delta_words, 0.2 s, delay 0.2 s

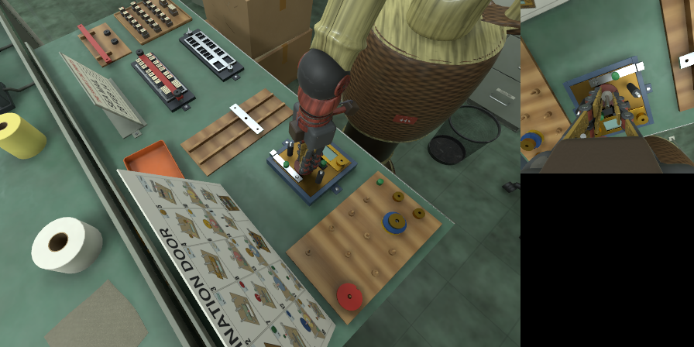R 88 579 338, 0 100 0, -37 0 93, 22. Base. Camera 635, -4 88 47, 100 4 0

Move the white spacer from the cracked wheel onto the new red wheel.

R up 11 close 22 B500500500
